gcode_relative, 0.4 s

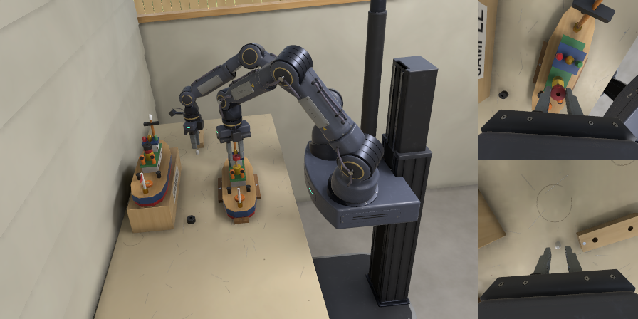R 596 -374 48, 0 0 -100, -26 -97 0, 28. L 427 -57 155, 0 0 -100, -97 -26 0, 28. Base. Camera 422 1258 914, 0 -86 -51, -100 5 -8

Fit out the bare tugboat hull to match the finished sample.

T1 G91 G1 X-0.5 Y0.4 Z-4.9
T2 G91 G1 X0.5 Y0.0 Z-2.4 A0.0 B0.0 C0.0 S16.0
